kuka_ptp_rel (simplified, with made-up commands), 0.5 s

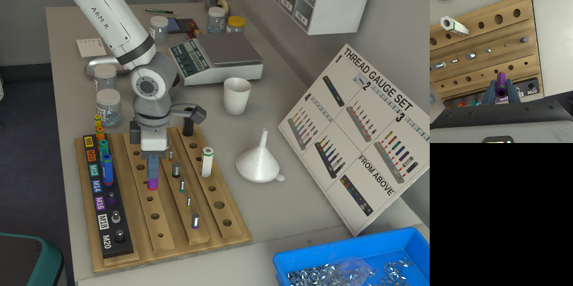R joints 7 38 104 0 37 -18, 590 -68 135, 1 0 -100, 19 -98 0, 21. Torso joints 518. Base. Camera 694 -756 782, 2 77 -63, 99 6 10

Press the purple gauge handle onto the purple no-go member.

PTP_REL {A1 2.71, A2 -5.24, A3 14.07, A4 -0.05, A5 -8.80, A6 -12.36}
GRIP(0.3)
